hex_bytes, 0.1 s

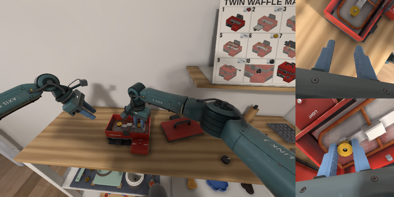R -44 455 396, 0 100 0, -90 0 43, 25. L -262 367 388, 47 87 16, 32 0 -95, 36. Base. Head 4 36. Camera 523, 0 58 81, 100 0 0

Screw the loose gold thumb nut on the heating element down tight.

800800800800807ACAC9D800800800800800800AD1800800800800800
